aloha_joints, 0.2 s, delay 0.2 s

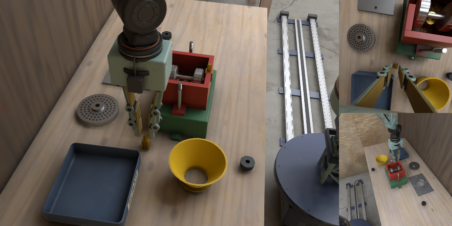R joints -33 47 98 0 34 -57, 712 443 900, 0 0 -100, -100 0 0, 24. Torso joints 164. Camera 543 1009 1555, 13 -69 -72, -98 -19 1
[-0.576, 0.826, 1.711, -0.001, 0.601, -0.998, 0.13, 0.164]

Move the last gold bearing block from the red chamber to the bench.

[-0.564, 0.684, 1.754, -0.001, 0.701, -1.011, 0.16, 0.164]
